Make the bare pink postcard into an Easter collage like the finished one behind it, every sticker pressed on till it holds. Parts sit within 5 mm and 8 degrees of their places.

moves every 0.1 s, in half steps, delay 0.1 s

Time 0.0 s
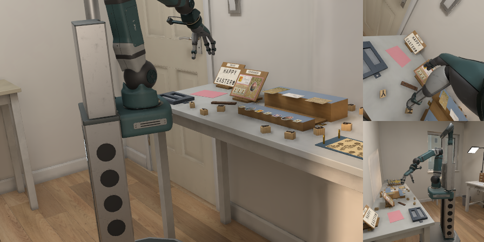C517 R516568708499600500564500577096t515488623i521606624m504606625e448487618

hold
Rm500498500
Ri498500500m500481499
Ri496500500m500456485
Ri495500500m501445462
Rm502459456
Ri498500500
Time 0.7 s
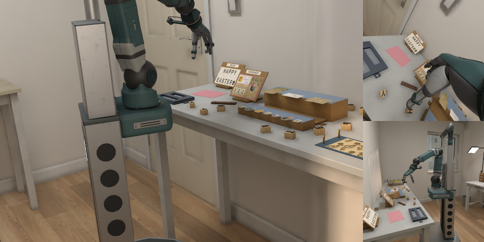C517 R516568708499600500564500577076t515488623i517605624m505553600e448487618

Rm501496487
Rm501498493
Rm500500495
B500500502
B499500506
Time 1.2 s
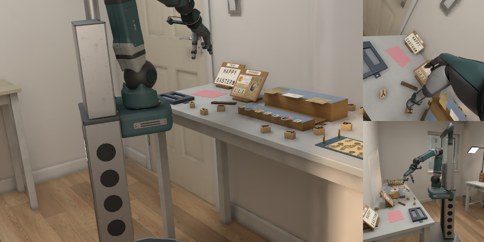C517 R516568708499600500564500577072t515488623i516605624m506543576e448487618

B498500512
B497500518
B496500524
B495500529
B494500534
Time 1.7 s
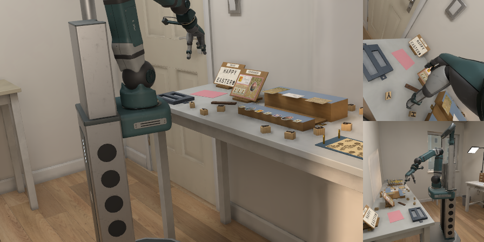C517 R511568712499600500560500580072t515488623i516605624m506544574e448487618

R498500501 B494500540
B493500545
B492500549
B491500554
B490499559
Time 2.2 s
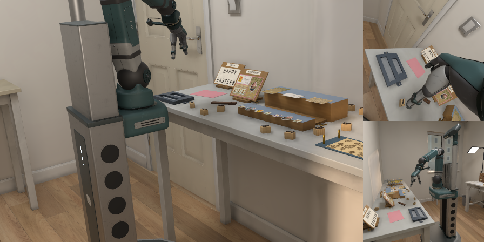C517 R490568721499600500544500590072t515488623i516605624m506544574e446487618

B490499563
B489499566
B488499569
B488499573
B488499576
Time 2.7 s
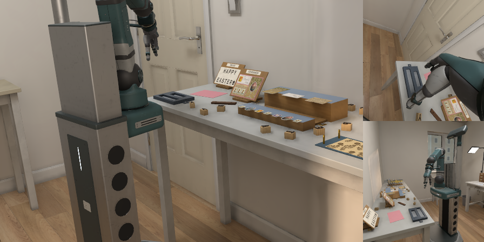C517 R460568727499600500520500598072t515488623i516605624m506544574e443487616

R500500500 B487499578
B487499580
B487499582
B486499583
B486499584
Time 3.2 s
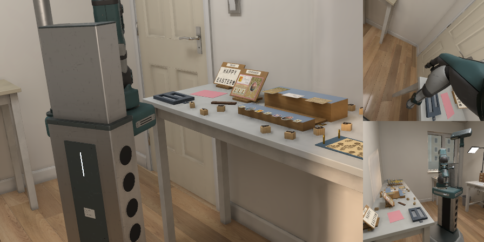C517 R422568724499600499490501599072t515488623i516605624m506544574e440487613

B486499584
R500500500 B486499584
B486499584
B487499583
B487499582
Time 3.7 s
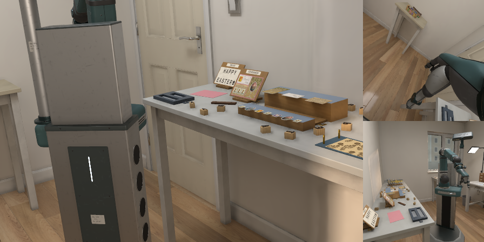C517 R389568710499600499461500592072t515488623i516605624m506544574e437487609

B487499580
B487499579
B487499576
B488499573
B488499571
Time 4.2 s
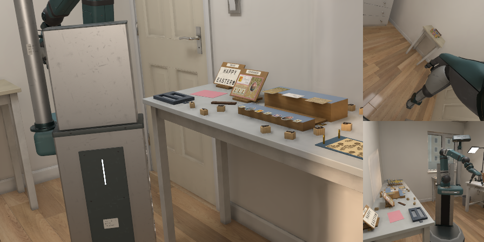C517 R357568684500600499433501574072t515488623i516605624m506544574e437487605

B489499567
B490499563
B490499559
B491499555
B492499550
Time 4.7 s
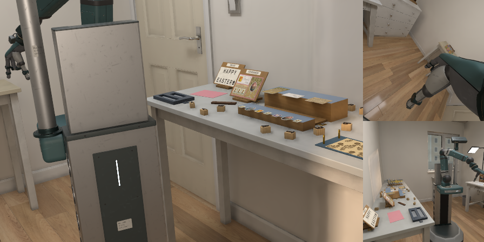C517 R340568659500600499417501556072t515488623i516605624m506544574e437487601

B493499546
B493499541
B494499536
R501500502 B495499530
B496499524
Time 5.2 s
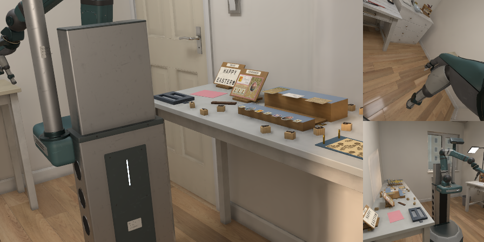C517 R333568640500600499409500542072t515488623i516605624m506544574e438487599

B497499519
B498499513
B499499508
B498499503
B492499501
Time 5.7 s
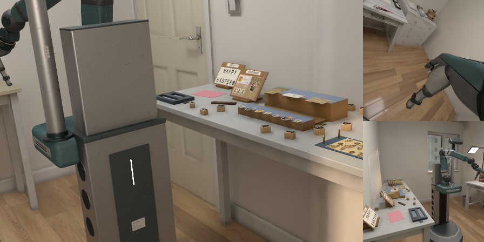C517 R332568634500600499407500537072t515488623i516605624m506544574e438487598

B482499499
B471500497
B461500494
B453500495
R502498499 B446500496
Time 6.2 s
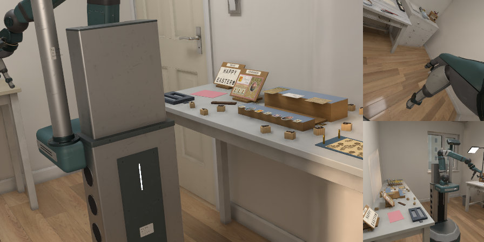C517 R339568621500600499407501536072t515488623i516605624m506544574e445487588

B440500496
B436501496
B434501496
B434501498
B435501499
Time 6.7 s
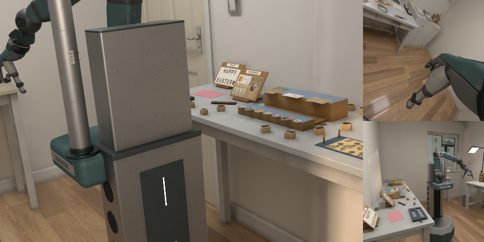C517 R357568596500600499407500536072t515488623i516605624m506544574e464487560

B439501499
B443501500
B450501501
B458501501
B467501501
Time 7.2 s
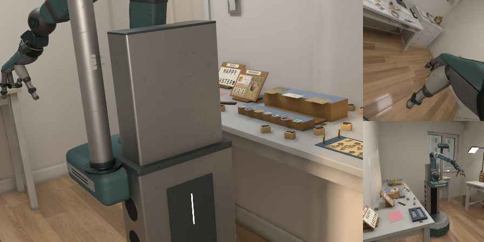C517 R377568568500600499407500537072t515488623i516605624m506544574e482487533

B478501502
B488501502
hold
hold
hold
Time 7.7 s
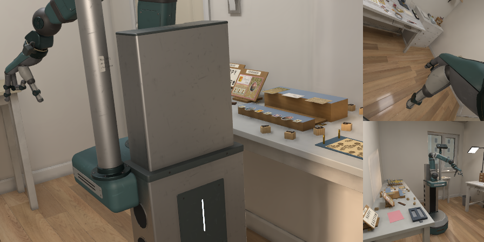C517 R381568561500600499407500537072t515488623i516605624m506544574e488487524

hold
hold
hold
R502502521501506502500t500505501i499495501 B500500500
R506506547501514504500t500512501i499489501
R509510573501520504500t500513501i500487501
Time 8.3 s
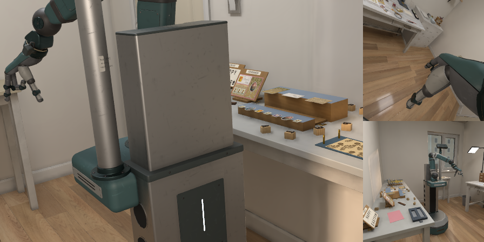C517 R381568562500600499408500538070t515489623i515604624m506544574e488487524

R516512591504524505500t500513500i500487500
R524512600505526506500t500512500i500487500
R531512602505528506500t500513500i500487500
R538512601505528506500t500513500i500487500
R544512602505528506500t500511500i500488500
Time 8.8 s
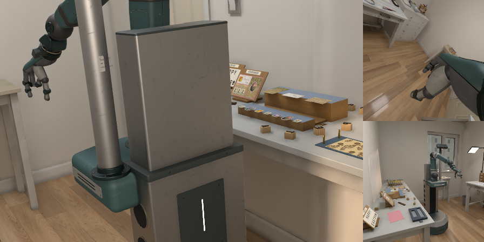C517 R386571585495600502419494558039t515509624i515582625m506544574e481486524

R550512599507528505500t500509500i500488500
R557512599507528505500t500509500i500488500
R564512595507528505500t500509500i500493500
R570510593508528504500t500510500i500495500
R576510590508528504500t500502499i500496499
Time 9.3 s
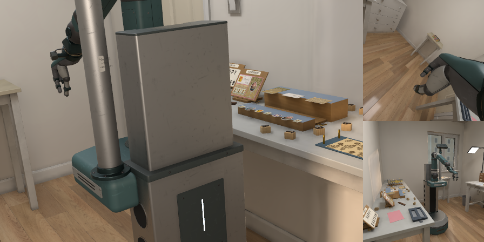C517 R398575611491599508437488577015t515524625i515565625m506544574e475486527

R580510589508528504500t501510497i502486496m500500498
R585512583508528504500t500503499i500496499m501500500
R591510577507528502500t501512497i502491497m500500498
R597510575508528501500t499499501i499506502m500500501
R602510571508528501500t500502500i500498500m499500500
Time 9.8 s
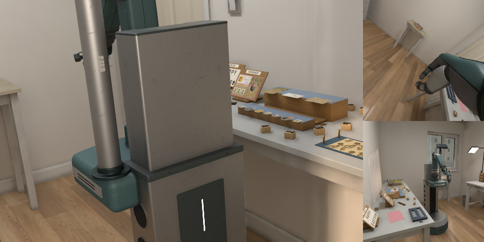C517 R416577631490598516457481588002t516533623i516556623m506544573e472486532

R607510564508528501500t499493502i498507502m500500501
R613510559508528501500t500496501
R616510554508528501500
R618510547508528501500
R623510540509528498500
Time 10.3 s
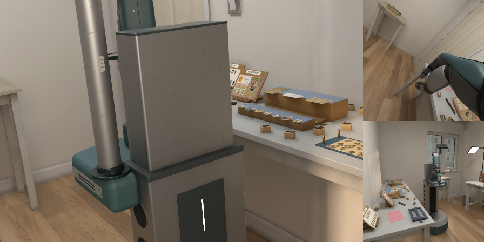C517 R446580650494597525484474595006t515532624i516561625m506544574e471486539

R625510533509528498500
R628510528509528498500
R631510523509528498500
R632508514509528498500
R636508506507528496500
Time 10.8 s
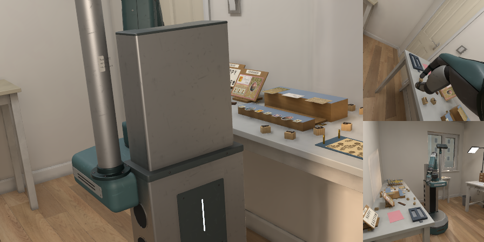C517 R478583659502594533508467594006t515531624i515561625m506544574e474487546

R636508497507528496500
R637510492507528496500
R638508483507528496500
R637508476507528496500
R636508469507528496500
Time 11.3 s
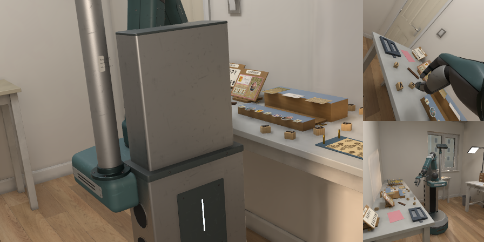C517 R514585659513592537531461586006t515531624i515561625m506544574e480489552

R635510462506528495500
R635508452506528495500
R631508445506528495500
R630508437506528495500
R628508431505528493500
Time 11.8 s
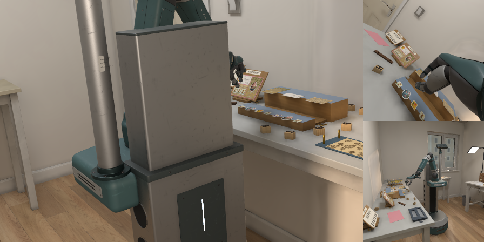C517 R546587650524589538549455574006t515531624i515561625m506544574e489491555

R623506423505528493500
R619506415505528493500
R617508409505528493500
R607508407503526495500
R580504425503520495500
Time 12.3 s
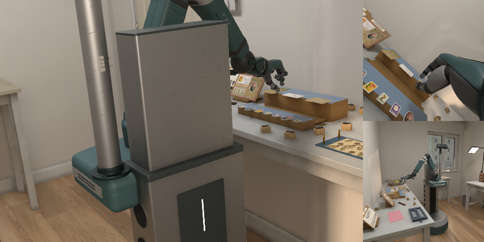C517 R581590628539586534565448555006t515531624i515561625m506544574e500494554

R551502446502514496500
R528502468500508497500
R514500486
hold
hold
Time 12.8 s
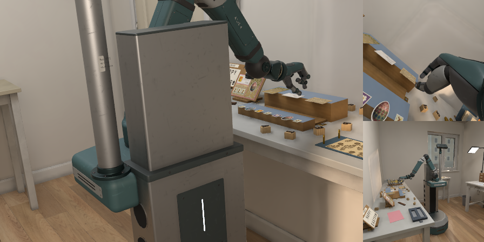C517 R594590617545584531570446546006t515531624i515561625m506544574e505495552

hold
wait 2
R515514506502500496500
R536530514505502490500
R553542523510502487500
R560548525511502483500
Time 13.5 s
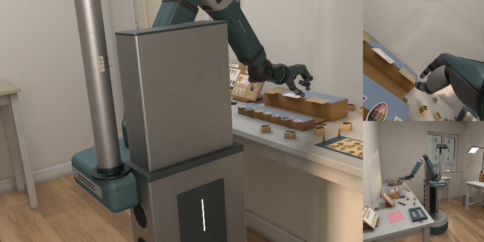C517 R597592617547583531569444546006t515531624i515561625m506544574e509498555

R551542520510502484500
R538532515507502489500
R523522509
R510518505503500497500
R507512505502500499500
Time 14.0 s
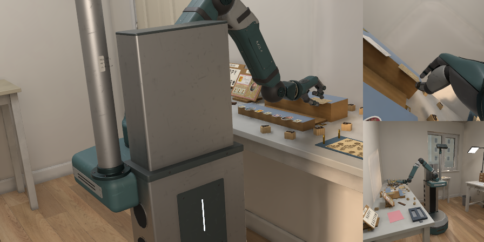C517 R611603623557574536562433540006t515531624i515561625m506544574e523510563

R511508507
R512504508
R511502507
R507498505
hold
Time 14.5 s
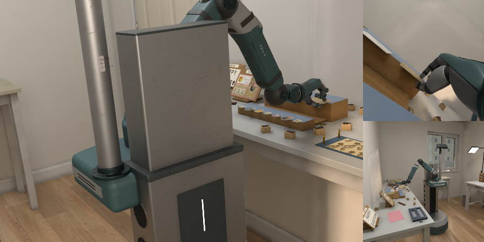C517 R613605625557573537562432540006t515531624i515561625m506544574e525513564

hold
hold
R500498500
R500496500t499503501i500497501
R500494500
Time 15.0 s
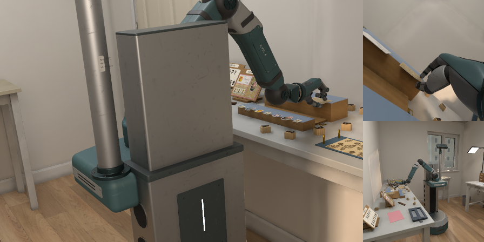C517 R614605625557573537562432540006t515531624i515561625m506544574e525513564

Rt500504500i501495500
R497496500t500506500i501493500
Rt500506500i501494500
Rt500505500i501494499
Rt500506500
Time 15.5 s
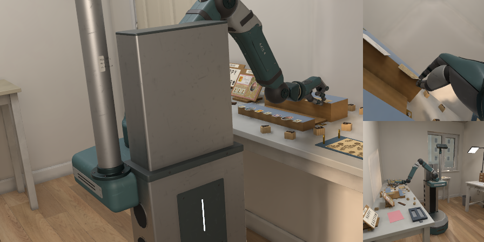C517 R613604625557573537562432540000t515536625i516556626m506544574e525512564

Rt501506498i501492498
R500498500t502514494i503484494m500500497
Rt503522490i505476489
R500498500499500498500t502523489i503476488m500500497
R497500503488496492500t502523490i502476488m500500497
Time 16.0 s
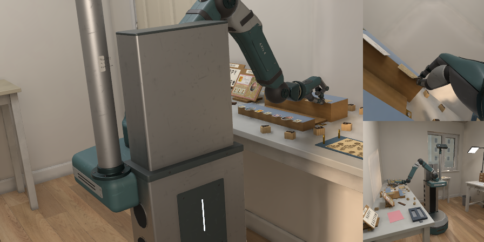C517 R614604625557573537562432539000t516540624i519551626m506544572e525512564

R496500501476494484500m500500497
R494498502470492480500m500500497
R493496504468492480500m500500497
R493496504468490480500m500500497
R494496505467490483500
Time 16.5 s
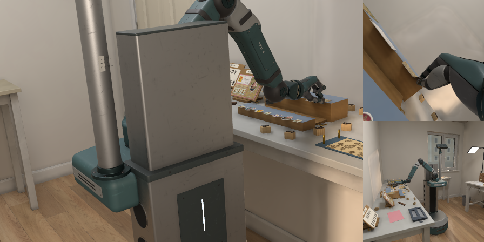C517 R613603626564572527551433554000t515541624i517551625m506544568e524512564

R494496505470490483500m500500497
R492494506473492483500
R492494506476492487500
R492494506478492490500m500501499
R491494508481494493500
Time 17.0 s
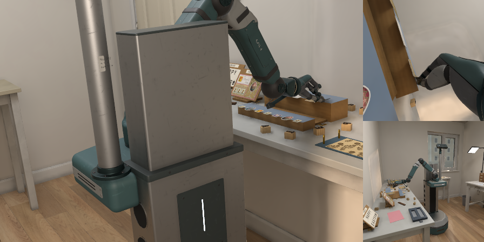C517 R612602627574566513535446576000t515541624i517551625m506544564e522511565

R492492509485494494500
R491492511490496495500
R489492509495496497500
R489488509
R489482512500498500500
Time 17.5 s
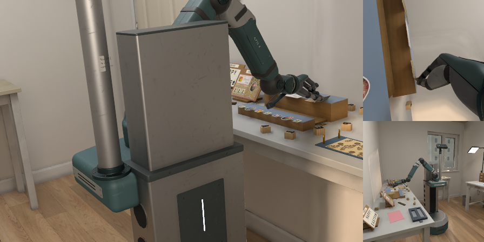C517 R612601628577563508529454584000t515541624i517551625m506545563e520510565

R491478511503498503500
R492480509508500506500
R494474508514502507500
R495470504519504510500
R498470501523506515500
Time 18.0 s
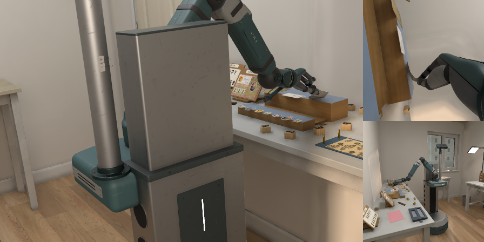C517 R609596631575565512530450582000t514542624i517551625m506545563e517507564

R502470499523508515500
R502482499513504510500
R500494500
hold
R500498500500500500500
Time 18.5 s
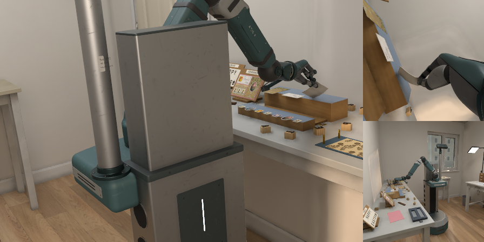C517 R609590631570570518538442572000t514542624i517551625m506545563e515504562

R500498500501500502500t504518492i504479490
R502496499507502505500t504514495i503483493
R502492499513504510500t503511496i502486494
R500488497519506513500t503509497i502488495
R498488494520506514500t503507497i502490496
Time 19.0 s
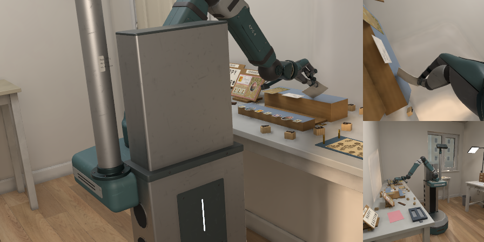C517 R609589631567571521542440568000t514541624i517551625m506545563e515504562

R482492479521508516500t503507498i502491497
R465494462523508515500t503506498i501492497
R445496444524510513500
R433500433523510515500t503506499i501493498m500500501
R440500438517508511500t503505499
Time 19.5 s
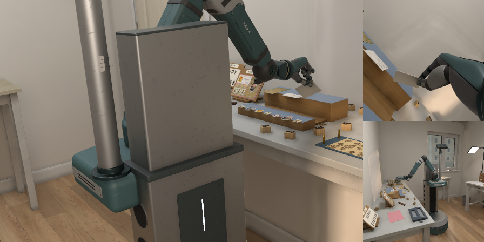C517 R601587624559574532555434551000t514540624i517551625m506545563e510499557

R456502454514506507500
R477502475507504505500m500500501
R494500492i500494498
Rm500499502
R502500499500500500500i501494498
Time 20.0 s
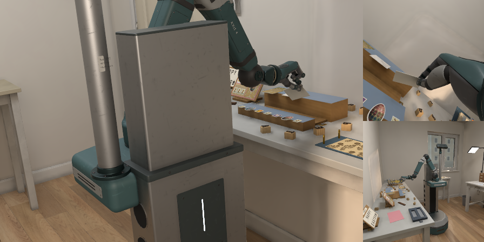C517 R591587614556574537562433541000t515540624i517551626m506545564e504495552

R500500500
B504500500
B511500500
B519500500
B527500500
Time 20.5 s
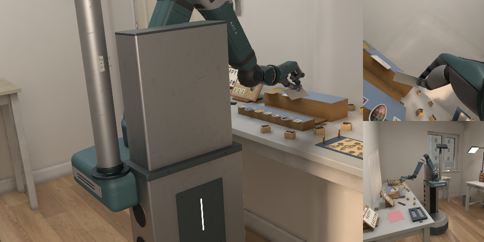C517 R590587615556574537562433541000t515539624i517551625m506544566e503495553

B534500499
B541500499
B548500499
B553500500
B558500500
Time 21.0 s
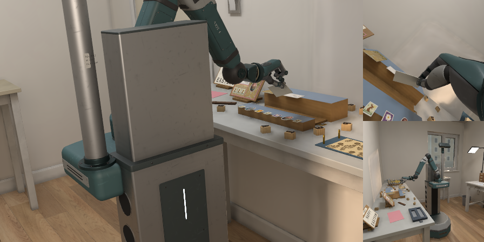C517 R581587629556574537562433541000t515539624i517551625m506544566e492495570

B561500499
B565500499
B568500499
B570500500
B570500500
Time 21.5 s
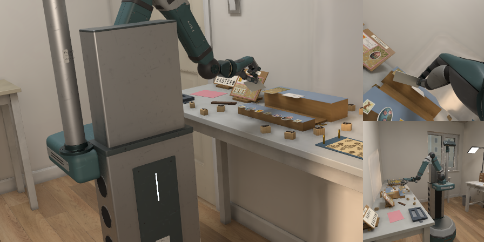C517 R560587660556574537562433541000t515539624i517551625m506544566e473495598

R502500499 B570500499
B569500499
B567500499
B564500500
B560500500
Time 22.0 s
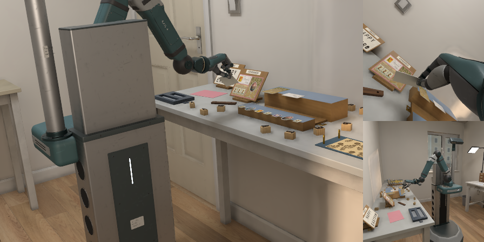C517 R539587692556574537562433541000t515539624i517551625m506544566e452495630

B556500500
B550500499
B544500499
B538500500
B531500500
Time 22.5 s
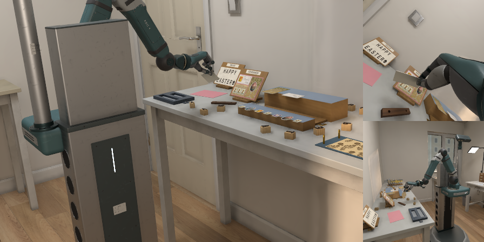C517 R523587716556574536562433541000t515539624i517551625m506544566e435495655

B523500500
B516500500
B508500500
hold
hold
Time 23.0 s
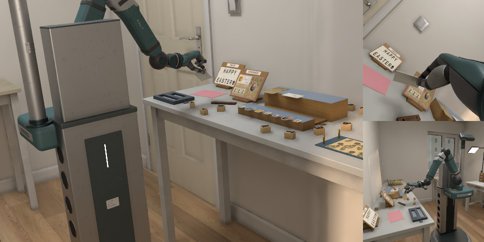C517 R516587726556574536562433541000t515539624i517551625m506544566e429495664

R489506525504496505500
R474514553508492509500
R465522574509488514500
R464528585510486515500
R476538593511488519500
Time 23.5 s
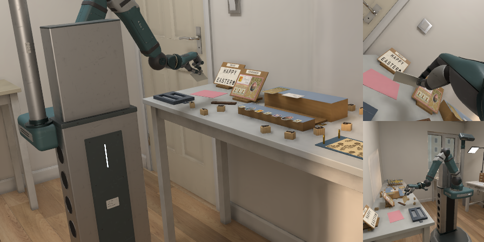C517 R512590735549576543564435541000t515539624i517551625m506544566e430496668

R495550593512492521500
R521560581512498521500
R540564569511502519500
R540556550509504516500
R534542534507504512500
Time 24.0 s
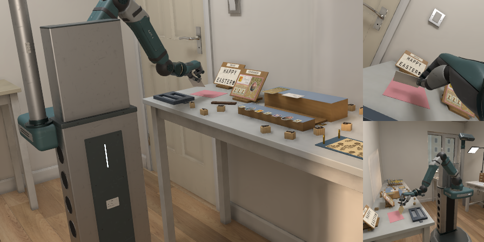C517 R512603757534578552572443539000t515539624i517551625m506544566e439508683

R520522517505502506500
R510508505
hold
R502500499500500500500
hold
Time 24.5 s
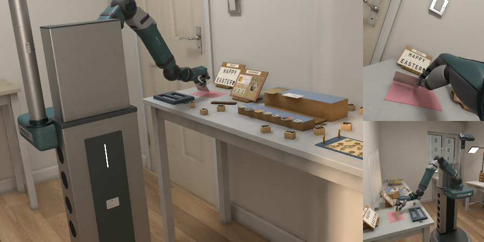C517 R518611763529578555577447534000t515539624i517551625m506544566e444514687

R500500500
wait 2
R498506491509500489500
R496512483519502479500
R493516482522502476500
R491516489519500479500
R492514494511500488500
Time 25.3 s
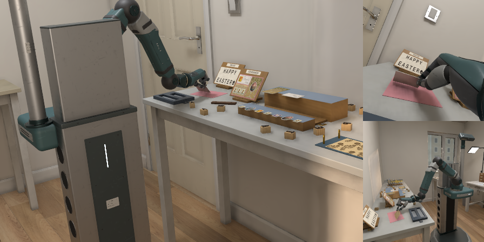C517 R517612761539568563570435527000t515539624i517551625m506544566e447519689

R493510495503500497500
R497504497495500507500
R499500498488500513500
R500500500481500521500
R501502502475500526500
